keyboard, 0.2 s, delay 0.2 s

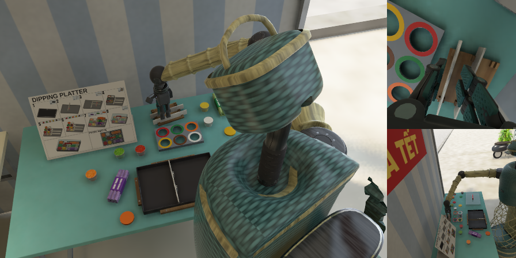R -183 1172 1181, -1 100 -1, -40 0 91, 30. Base. Camera 2039, -2 74 67, 100 3 0

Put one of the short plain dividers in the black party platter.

> f3 w1 x30
